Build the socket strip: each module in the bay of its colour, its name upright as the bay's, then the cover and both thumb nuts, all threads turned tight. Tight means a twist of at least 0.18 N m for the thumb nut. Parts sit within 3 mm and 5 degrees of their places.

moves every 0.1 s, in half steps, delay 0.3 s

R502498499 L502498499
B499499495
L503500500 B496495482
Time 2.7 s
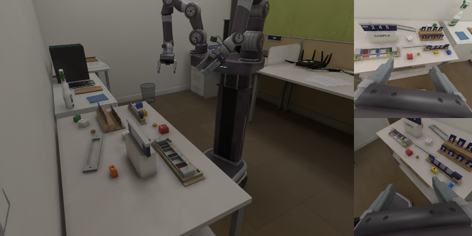C526 R481587602495566425400500506094e489480644 L528566523425564487482499598094e590465551

B493490465
B489486450
R499500508 B487483439
B485481434
L501498502 B486481434
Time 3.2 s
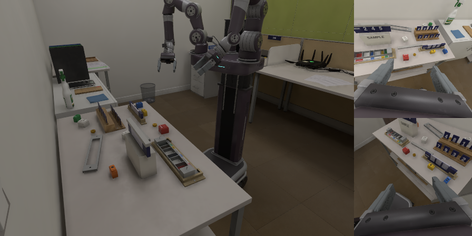C526 R481587612490567426401500514094e491480651 L522567530424564492489499599094e586465553

B487483439
B489486449
B492490463
B496495480
hold
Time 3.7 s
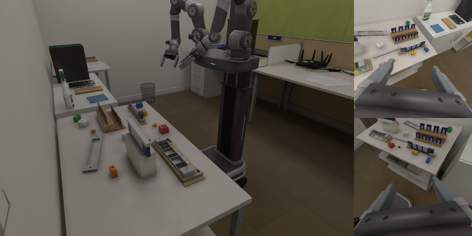C526 R482588648473566430407500536094e501480683 L503566559424565510513500599094e571465564

hold
hold
hold
hold
hold
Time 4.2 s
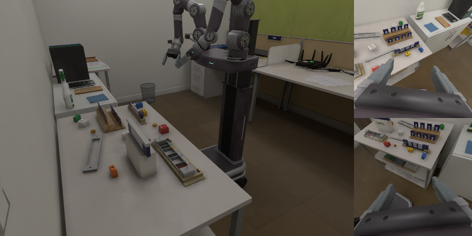C526 R484587655469566432409500541094e506480691 L500566564425564514518499598094e568465568

hold
hold
L493506503500500497500
L480516511502500493460
L462532520503498487460
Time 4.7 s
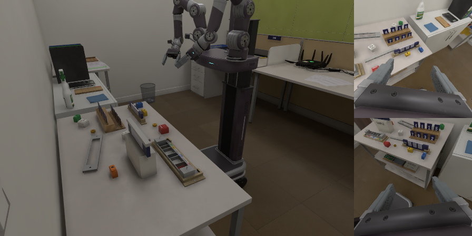C526 R484587655469566432409500541094e506480691 L500566564425564514518500598094e568465568

L446546528502498480460
L432560537504496476481
L423568541503494475500
L417570544501490476500
L420564541499486483500
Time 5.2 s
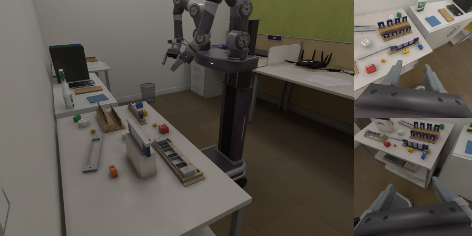C526 R484587655469566432409500541094e506480691 L491575570433573514516496599052e558469569

L440548530497486490500
L461532519496490495500
L472522513499490498500
L472520513499490498500
L470522514496490498500
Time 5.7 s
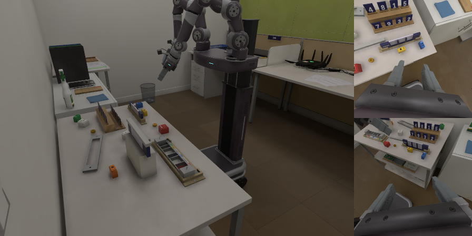C526 R484588655469566432409500541094e506480691 L471591580445583507505495600045e537482576

L470524514496490498500
L471524515496488501500
L467524514495486504500
L464526513495484504500
L460528514495484504500e479556522
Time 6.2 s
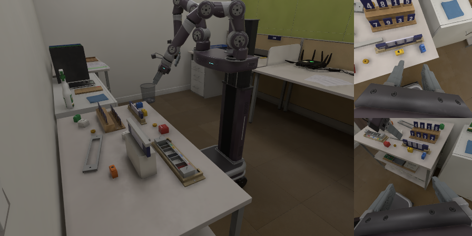C526 R484588655469566432409500541094e506480691 L462598584447585501496497600045e539496581

L441540522493476508500
L420554531493468516500
Re498500501 L414564533492464522500e444618548
L415566532493462523500
Re497500503 L432568527495470522500e442604546
